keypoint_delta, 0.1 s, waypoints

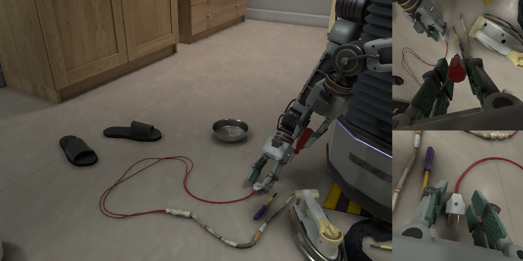R 191 721 944, -53 69 -49, -67 1 74, 45. L 275 472 809, -29 94 18, 71 33 -62, 26. Camera 756, -1 49 87, 100 2 0

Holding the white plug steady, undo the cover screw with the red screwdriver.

R497502501503500499501500498 L500500500481491517518509484
